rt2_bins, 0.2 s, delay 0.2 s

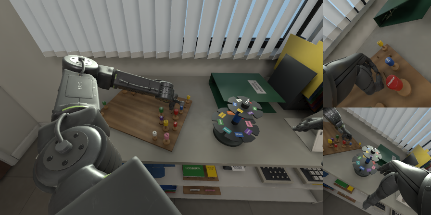R 508 -53 247, -13 12 -98, 71 70 -1, 81, tips 13 -10 103, 18 89 104, 3 90 105, -11 90 102, -24 88 86. L 491 413 44, 3 1 -100, -89 -45 -3, 5, tips 15 -26 90, 15 -50 92, 6 -37 56, -8 -35 50, -18 -34 45. Base. Head 49 45. Camera 107 63 553, 46 54 -71, 76 -65 0

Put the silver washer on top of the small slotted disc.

0 128 128 128 128 128 128 0 128 128 128 128 128 128 128 128 128 128 128 128 128 128 128 128 128 128 129 129 129 255 128 128 128 128 128 128 128 128 128 128 128 128 128 128 128 128 128 128 128 128
